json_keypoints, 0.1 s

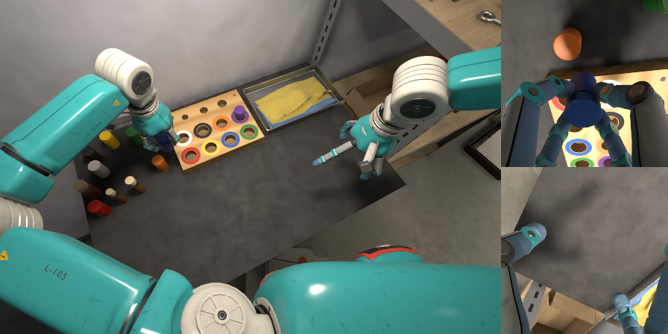R 370 0 170, 1 0 -100, 95 30 1, 92, tips 0 -53 123, 96 0 108, 0 52 123, -96 0 109. L 427 456 114, 1 -1 -100, 40 92 0, 27, tips 0 20 123, 22 0 123, 0 -20 122, -18 0 123. Base. Camera 122 248 642, 41 -3 -91, 2 -100 4
{"right": {"points": [368.9, 0.3, 290.5, 316.3, -16.6, 170.2, 423.0, 17.4, 170.8], "thumb": [0.0, -53.0, 122.9], "index": [96.4, 0.0, 108.4], "middle": [0.0, 52.4, 123.4], "ring": [-95.7, 0.0, 109.1]}, "left": {"points": [426.2, 457.1, 234.3, 436.1, 477.6, 114.2, 417.5, 434.8, 114.4], "thumb": [0.0, 19.8, 122.6], "index": [21.6, 0.0, 122.8], "middle": [0.0, -20.2, 122.5], "ring": [-18.4, 0.0, 123.0]}, "base": [0.0, 0.0, 0.000]}

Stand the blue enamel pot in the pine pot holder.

{"right": {"points": [368.8, 0.5, 291.3, 316.0, -16.5, 171.0, 423.0, 17.7, 171.7], "thumb": [0.0, -53.0, 123.3], "index": [96.1, 0.0, 108.6], "middle": [0.0, 52.7, 123.4], "ring": [-96.7, 0.0, 108.5]}, "left": {"points": [437.5, 426.3, 234.3, 444.0, 439.7, 114.1, 431.7, 410.1, 114.4], "thumb": [0.0, 11.5, 119.2], "index": [8.2, 0.0, 117.4], "middle": [1.0, -8.4, 117.5], "ring": [-6.0, 0.0, 117.5]}, "base": [0.3, 0.0, 0.000]}
